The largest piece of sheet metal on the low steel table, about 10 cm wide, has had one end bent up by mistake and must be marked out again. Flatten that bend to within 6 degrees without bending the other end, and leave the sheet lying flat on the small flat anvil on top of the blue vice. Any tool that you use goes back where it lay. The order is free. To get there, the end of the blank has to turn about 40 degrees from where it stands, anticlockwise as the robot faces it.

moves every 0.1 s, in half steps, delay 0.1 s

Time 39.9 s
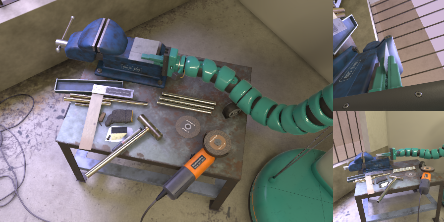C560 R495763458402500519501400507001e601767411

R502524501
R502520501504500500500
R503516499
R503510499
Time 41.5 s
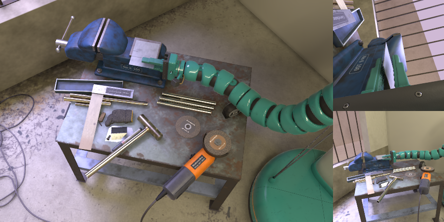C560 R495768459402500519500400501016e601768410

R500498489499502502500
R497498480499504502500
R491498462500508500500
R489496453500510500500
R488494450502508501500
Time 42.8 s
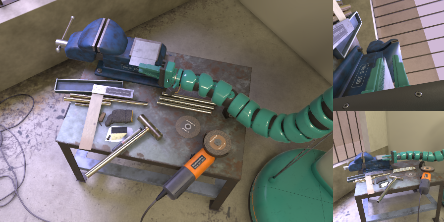C560 R493765451404500527500400501016e600769402

R507498526
R506496524
R505494519
R503494514
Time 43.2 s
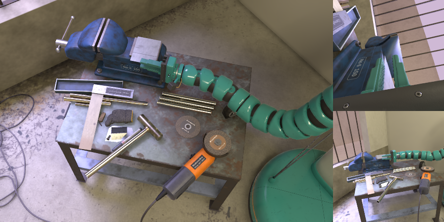C560 R494765456404500526500400501016e600768405

R502496507
hold
R502498501
R502496501
hold
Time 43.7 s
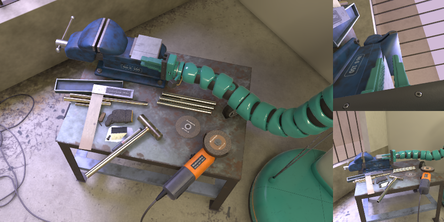C560 R494765458404500526500400501016e600768406

hold
R500498494500500500540
R501498487500500500540
R500494478497500501540
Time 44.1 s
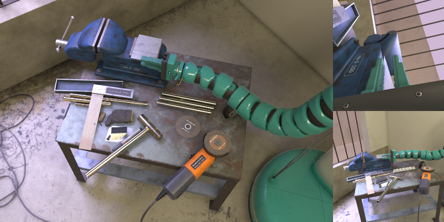C560 R494765458404500526500400501016e600768406

R502490473495498502540
R516478470488494504540
R533470472481492503540
R540464481475492503540
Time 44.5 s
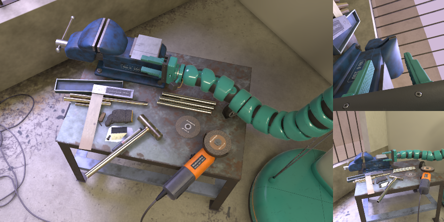C560 R495763453403500525501400505056e602768403

R539464488470492499535
R531470497471498493500
R526480506471502486500
R522482509470504484500
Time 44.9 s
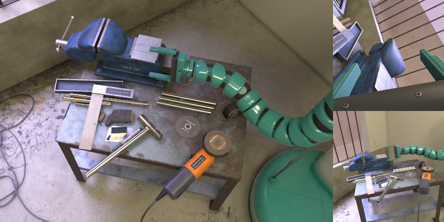C560 R503756450403508521497404527110e604765398

R522486509468506483500
R522484509468506483500
R522488509468506483500
R522486509471506482500
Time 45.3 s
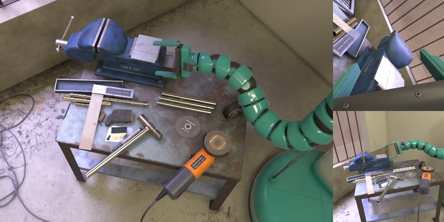C560 R507753452405523522489411545110e600759396

R523484507471506482500
R521484506471506482500
R521484506472506485500
R516488504479504487500
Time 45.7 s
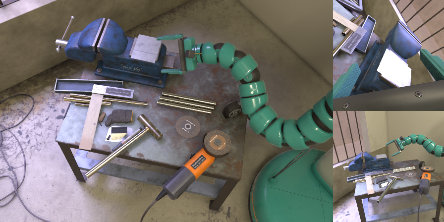C560 R512750453410539520482425564110e594751398

R510494502485502490500
R506496500
hold
hold
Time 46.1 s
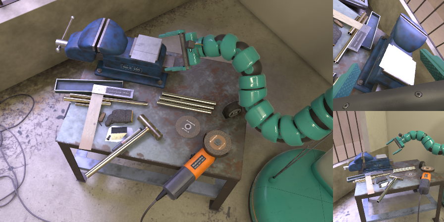C560 R514748454413547517479434572110e591746400

hold
hold
hold
hold
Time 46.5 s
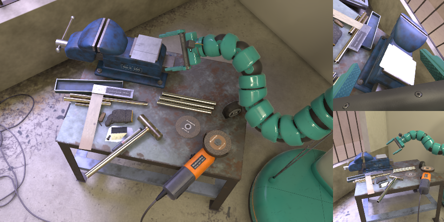C560 R514748454413547517479434572110e591746400

hold
hold
hold
hold
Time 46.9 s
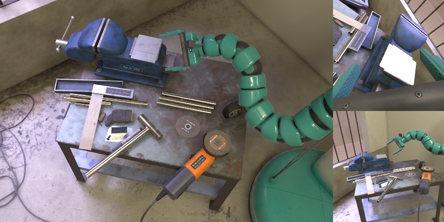C560 R514748454413547517479434572110e591746400

done
